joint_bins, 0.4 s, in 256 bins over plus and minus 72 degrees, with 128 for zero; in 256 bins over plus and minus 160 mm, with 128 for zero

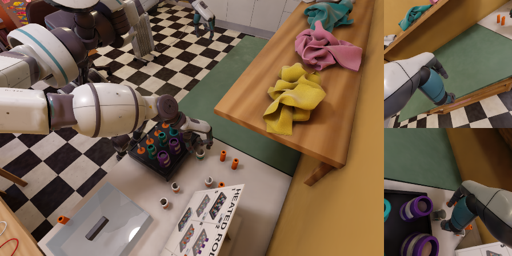R joints -26 140 47 115 56 -37 44, 766 -117 74, 23 -22 -95, 70 71 0, 30, tips 22 23 153, 22 93 155, 9 54 92. L joints 135 104 -78 138 84 -76 35, 490 447 240, 0 0 -100, -100 0 0, 34, tips 21 -21 153, 21 -95 155, 9 -54 93. Torso joints 291. Base. Camera 960 -480 722, -33 53 -78, 87 50 -3

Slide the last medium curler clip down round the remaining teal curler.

120 126 134 127 124 124 128 47 128 133 128 128 123 128 128 128 128 128 128 128 128 128 128 128 72 128 128 128 128 128 128 128 128 128 128 128 128 128
